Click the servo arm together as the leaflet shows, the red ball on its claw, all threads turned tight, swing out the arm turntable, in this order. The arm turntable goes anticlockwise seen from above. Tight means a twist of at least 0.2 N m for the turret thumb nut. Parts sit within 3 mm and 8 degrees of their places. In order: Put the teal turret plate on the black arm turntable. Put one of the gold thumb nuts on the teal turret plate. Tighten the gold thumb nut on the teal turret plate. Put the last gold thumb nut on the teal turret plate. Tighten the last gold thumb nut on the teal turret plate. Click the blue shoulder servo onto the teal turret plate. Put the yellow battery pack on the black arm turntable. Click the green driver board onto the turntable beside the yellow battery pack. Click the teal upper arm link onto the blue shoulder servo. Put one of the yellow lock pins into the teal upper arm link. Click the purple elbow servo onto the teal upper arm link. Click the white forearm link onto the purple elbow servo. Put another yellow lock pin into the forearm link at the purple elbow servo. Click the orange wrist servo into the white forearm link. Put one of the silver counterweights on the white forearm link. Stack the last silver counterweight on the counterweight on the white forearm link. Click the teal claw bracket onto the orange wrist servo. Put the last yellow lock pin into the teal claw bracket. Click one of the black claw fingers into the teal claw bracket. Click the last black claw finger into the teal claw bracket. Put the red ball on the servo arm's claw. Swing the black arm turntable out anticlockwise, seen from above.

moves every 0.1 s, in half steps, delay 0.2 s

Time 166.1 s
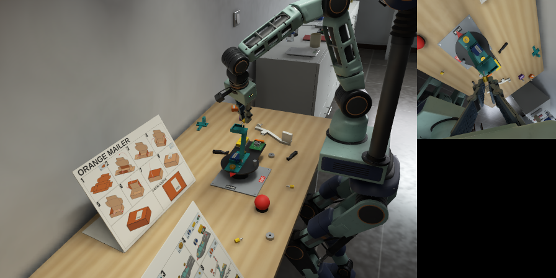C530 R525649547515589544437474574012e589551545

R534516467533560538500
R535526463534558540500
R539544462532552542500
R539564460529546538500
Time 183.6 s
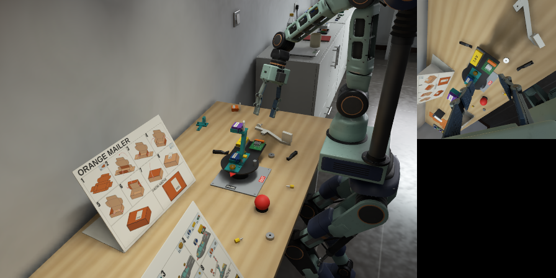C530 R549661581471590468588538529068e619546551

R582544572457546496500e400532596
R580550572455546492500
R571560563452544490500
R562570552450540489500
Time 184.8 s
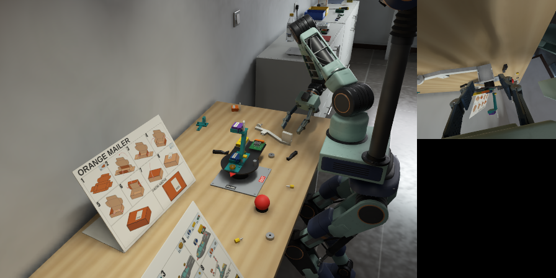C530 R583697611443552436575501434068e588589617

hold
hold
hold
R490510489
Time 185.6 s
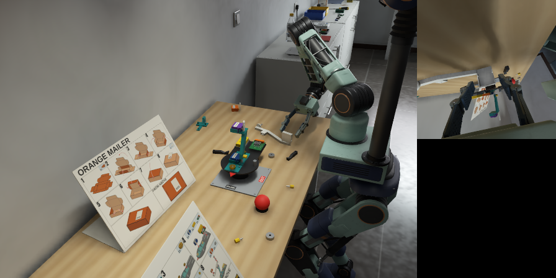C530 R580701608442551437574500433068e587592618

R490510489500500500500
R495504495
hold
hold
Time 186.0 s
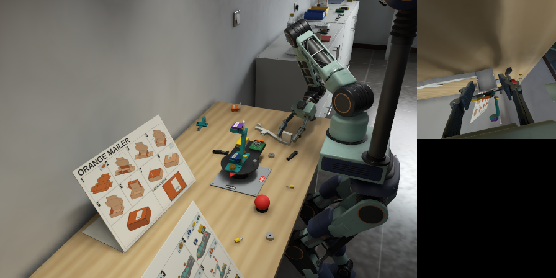C530 R577704605442551436574500433068e584593618

hold
R500500500500500500460
R500500500500500500460
R500500500500500500460
R500500500500500500460
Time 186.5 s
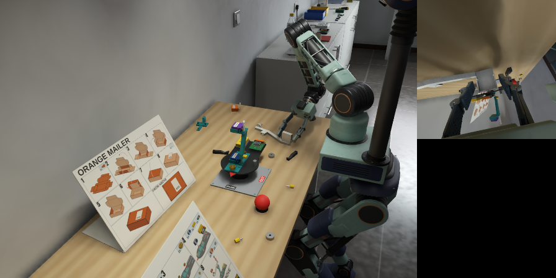C530 R577704605442551436574500433067e584593618

R500500500500500500460
R500500500500500500490
R500500500500500500490
R500500500500500500490
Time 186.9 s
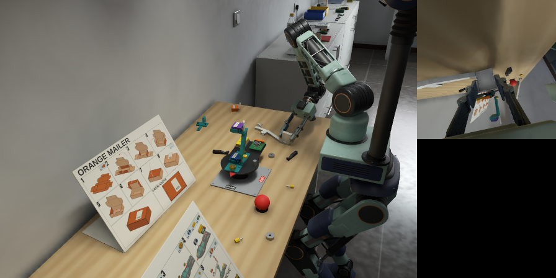C530 R577704605442551436574500433045e584593618

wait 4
R500478498502500502500
R495454495507496505500
R486446484520482511500
R474450471531466520500
R465450464538456527500
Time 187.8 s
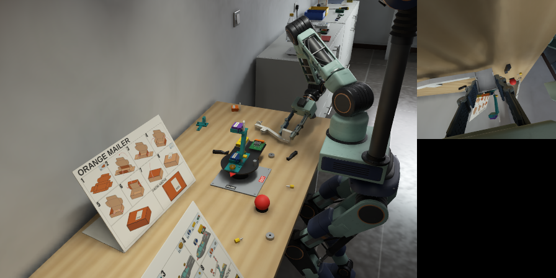C530 R577699604442552437575503433045e584588615

R462448459542450531500
R460448457544448530500
R460448457542446531500
R460446457538442531500
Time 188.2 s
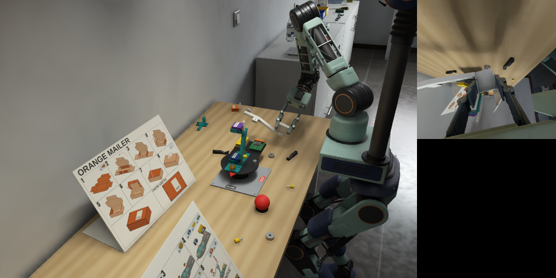C530 R570688597451560437587533464045e585571599

R462448457537440531500
R462448457535440532500
R460446457530440530500
R460446459528438531500
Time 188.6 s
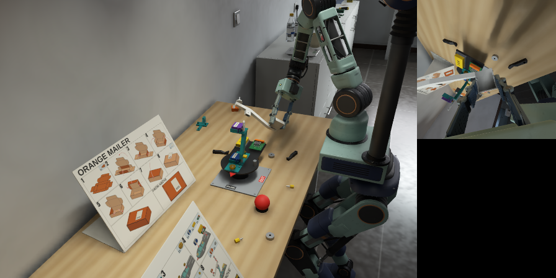C530 R561676587464570438581556516045e591557579

R460448459526436531500
R462450457524436529500
R462448457522434527500
R460446457520432526500
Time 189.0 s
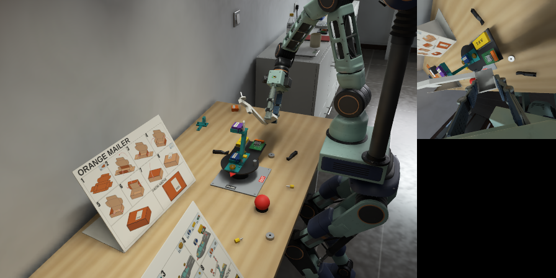C530 R552665578476577441547562563045e601550564

R460446457518432526500
R460450459514432526500
R460450457511430525500
R460454455509430523500
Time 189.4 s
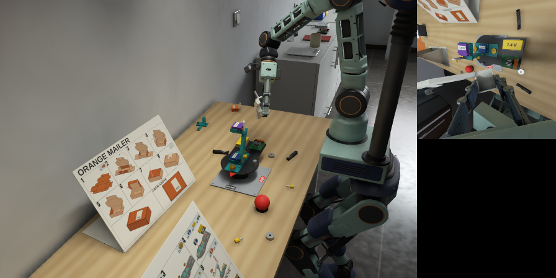C530 R544653568490583446497554584045e606547557

R457458453507428523500
R457466453505428522500
R455474452503426520500
R453482450498428518500
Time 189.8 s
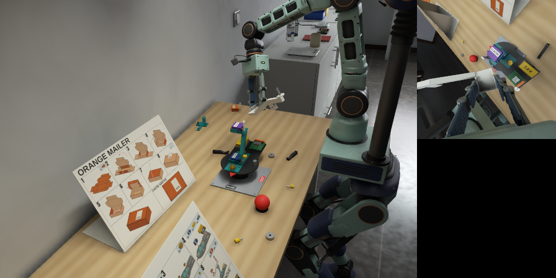C530 R535643558503587451444542571045e604548554

R451488448496428519500
R451496448496428517500
R450504444494426515500e432524493
R448510442490426513500e424530490
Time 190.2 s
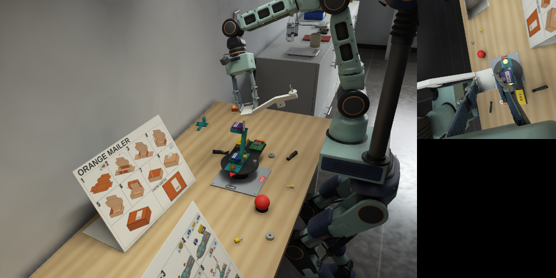C530 R525638548516589457409531529045e594550555

R448512442487428512500
R448512446485428512500
R448514446483428510500
R453516448481428509500
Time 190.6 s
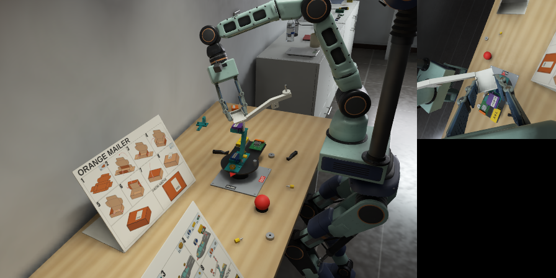C530 R514639535530589465406521473045e577557553

R457520451481432507500
R467524462480440505500
R478526475484452502500
R490520489488468502500
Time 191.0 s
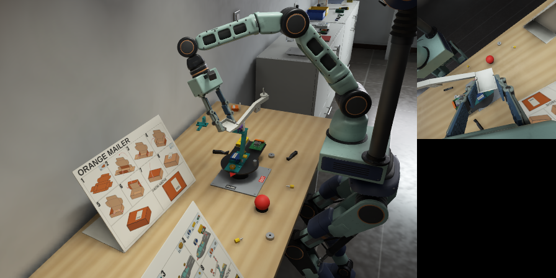C530 R503643524542587474434509426045e560569551

R497516496492482501500
hold
R500502502500498500500
hold
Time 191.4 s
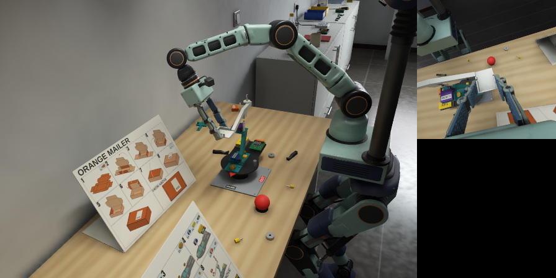C530 R500648520547585477456500410045e553576550

hold
hold
R502506500500500502500
R502514500501500504500
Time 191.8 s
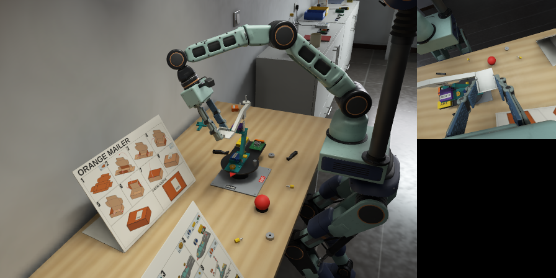C530 R500648521547585478457500410045e553576550

R502512500
R500508500
R500506500
R500506500
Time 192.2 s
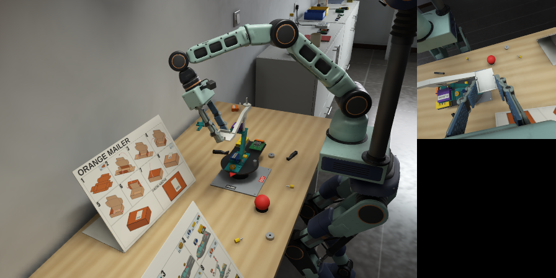C530 R501650520546586478457500410045e554575550

R500506500
R500506500
R500504500
hold
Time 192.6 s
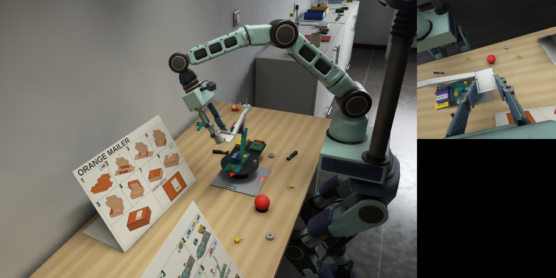C530 R500651520546586478457500410045e553575550

hold
R500514500
R500526500
R500524502
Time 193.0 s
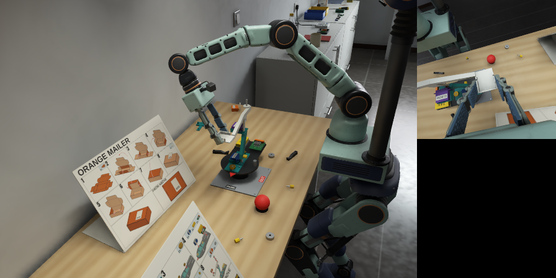C530 R500652520546586478457500410045e553576550

R500518500
hold
R500506500
hold
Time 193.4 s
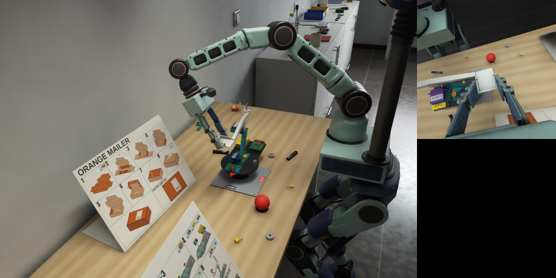C530 R500656520546586479457501410045e552577550

hold
R500502502498500502517
hold
hold
R500498498
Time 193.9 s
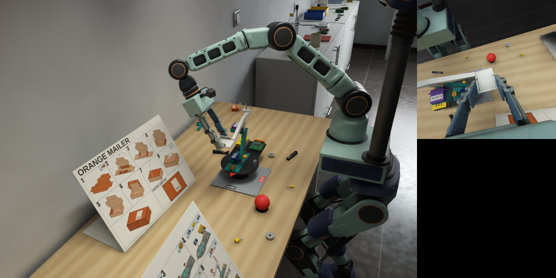C530 R500657520547586479457501410049e552577550

hold
hold
hold
hold
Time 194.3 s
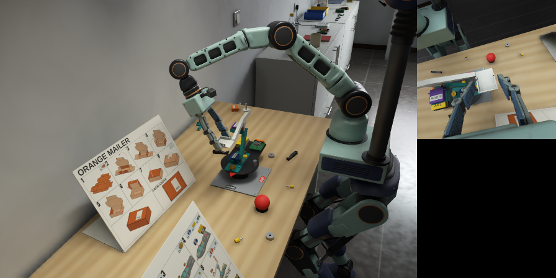C530 R500657520546586478457500410063e552577550

R489478506
R477456511
R474448516500502500500
R478450517504506499500
R495454523514522502500
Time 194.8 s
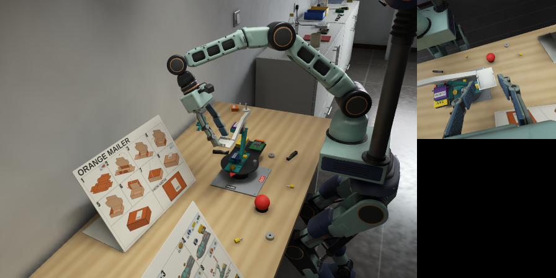C530 R498652522546586478457500410063e551578550

R516462528527540504500
R535468532533554508500e577424488
R543476535536564509467
R547480536536568511500
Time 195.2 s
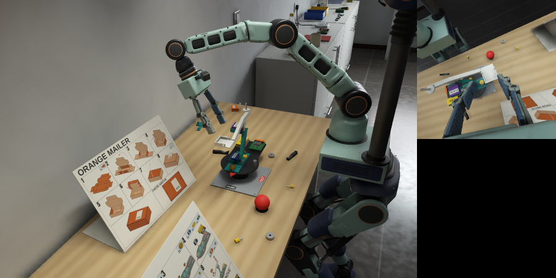C530 R497642527541589480443508419063e555573550

R547486538532568512500
R547492536530570514500
R547496536526570515500
R547498536522570515500
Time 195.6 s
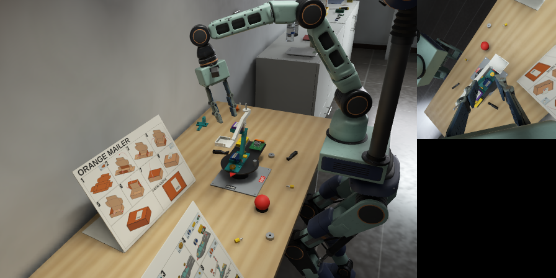C530 R507638534525596487410518460040e576557548

R545502536518568516500
R540504531516560516500
R531504524512548513500
R522504517507534509500
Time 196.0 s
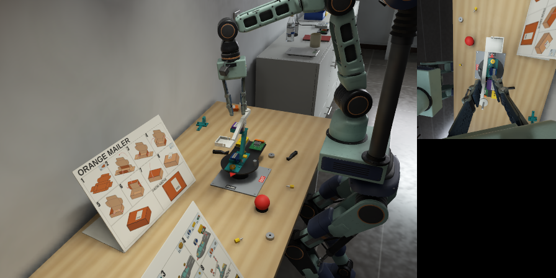C530 R517638542507600495401508515030e597549547

R513502510503520504500
R507500505
R500500502500502500500
hold
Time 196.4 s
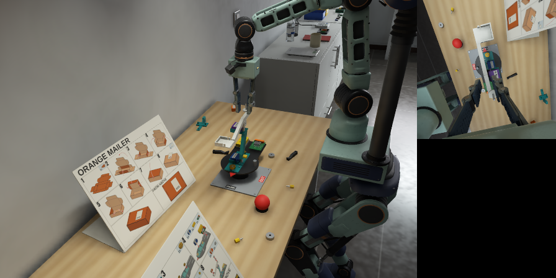C530 R522639546499600500409499541030e608547547

hold
hold
R497520496506500497500
R497538494509500495500
R497540496
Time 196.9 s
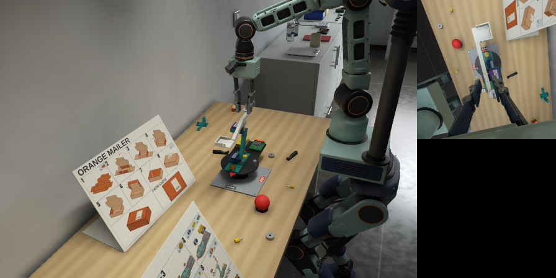C530 R523639547499600500409499542030e608546547

R500526500
R500512502
R500504500502500500500
hold
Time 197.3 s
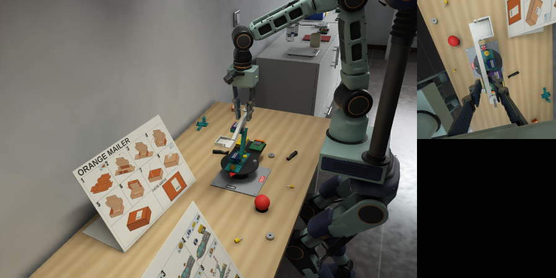C530 R522646546501600504409500542030e604547546

R500500500500500500500
hold
R500500500500500500470
hold
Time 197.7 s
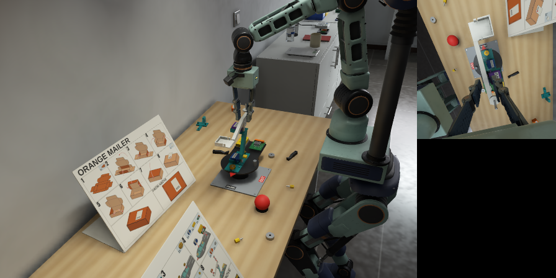C530 R522646546502600504409500542030e603547546

hold
hold
hold
hold
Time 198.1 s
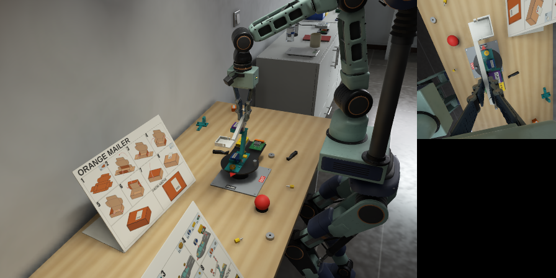C530 R522646546502600504409500542012e603547546

R500500502498500500500
R500500502494500503500
R500500502494500503500
hold
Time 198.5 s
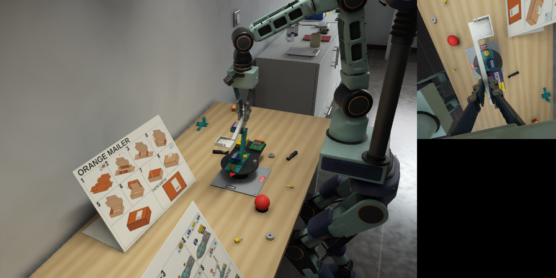C530 R522646546502600504409500542011e603547546

hold
hold
R500502500
R500506500
R500510500
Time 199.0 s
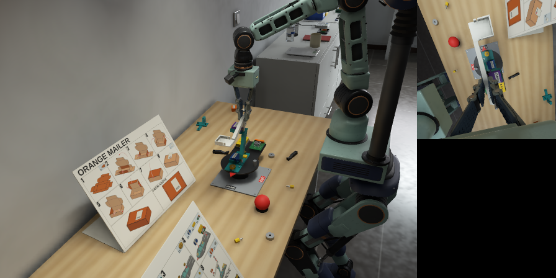C530 R522647546500600501409500542011e604547547

R500516500
R500520500
R500524500
hold
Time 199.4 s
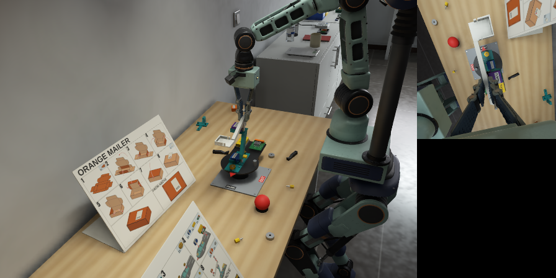C530 R522647546499600502409499542011e605547547

hold
R500514500
R500506500
R500504500
hold
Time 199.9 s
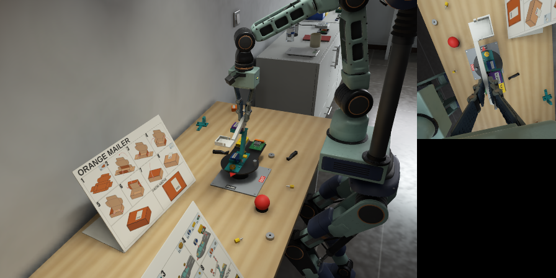C530 R522647546499600501409499542011e604547547

hold
R500500500
R500496500
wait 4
R500492502
hold
hold
R500494500500500500517
R500496500
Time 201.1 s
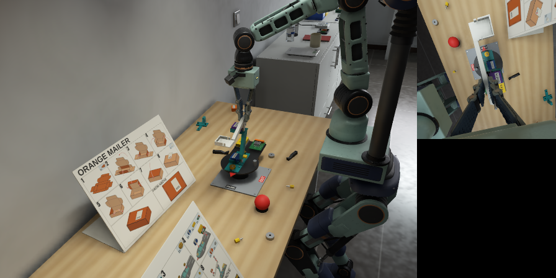C530 R522647546500600501409500542011e605547547

hold
hold
hold
hold
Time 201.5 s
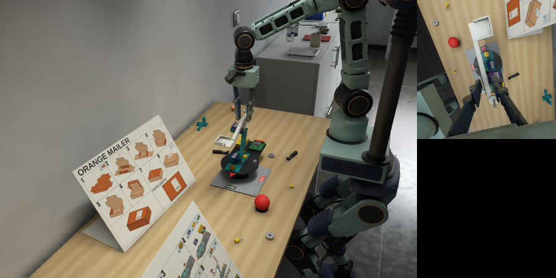C530 R522646546500600501409499542028e605547547

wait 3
R500502500
R500504500
R500504500
hold
hold
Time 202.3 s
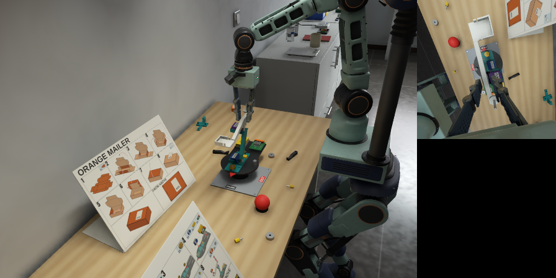C530 R522647546500600501409500542028e604547547

R500476498
R499458492500502500500
R494468471500506500500
R489488445502510498500
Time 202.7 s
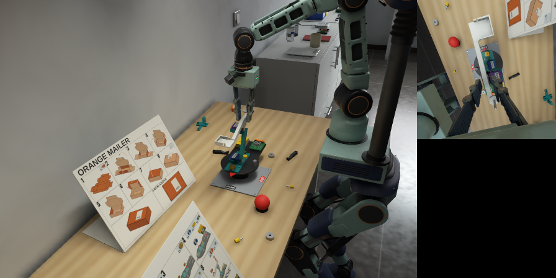C530 R522645546500600501409500542028e605547547

R485506415501516496500
R479516392501520496500
R478522380501522496500
R480526380502522498500
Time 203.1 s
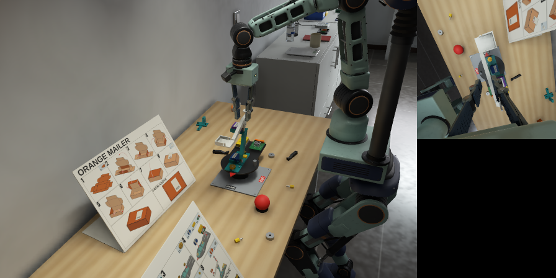C530 R520642535501600502413500549028e602547545

R480536382502522498500
R479546386502522498500
R479562392502522498500e438536444
R482574399502522498500
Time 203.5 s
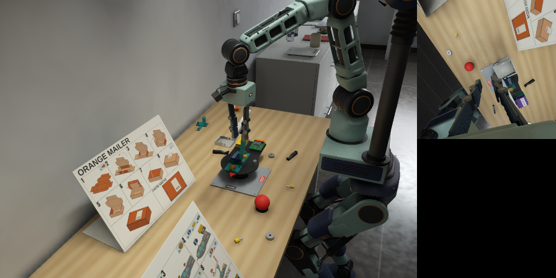C530 R516647509505600503422502563028e590552538

R484586407502524500500
R483590416502522500500
R485592419502522500500
R485594417502522500500
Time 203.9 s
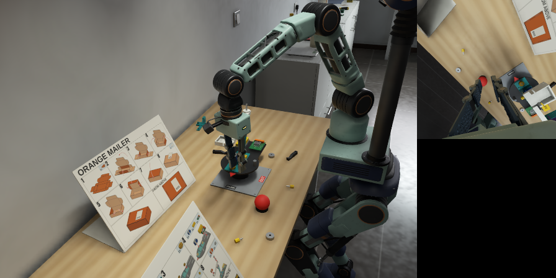C530 R512663486508600505434502575028e575561525

R483594418502522498500
R483590422502520500500
R487578435502518500500
R489562447500514500500
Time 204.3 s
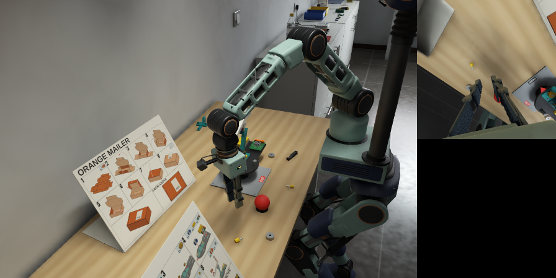C530 R509683467512599506448501585028e563576511

R491542463500510502500
R495526476500506502500
R497512490
hold
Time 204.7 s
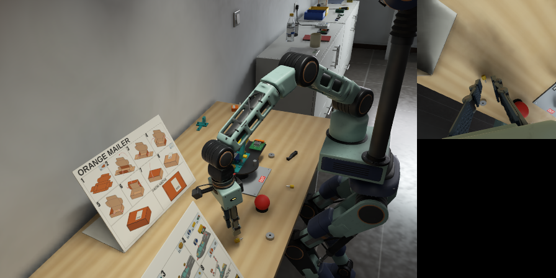C530 R506697455513599507457499590028e558590501

hold
hold
hold
R502514500498494500500
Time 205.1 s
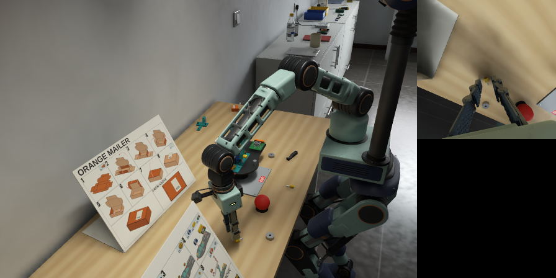C530 R506699454513599507458499591028e557591500

R504530499498488500500
R506538499500490500500
R506536501500492500500
R504528501
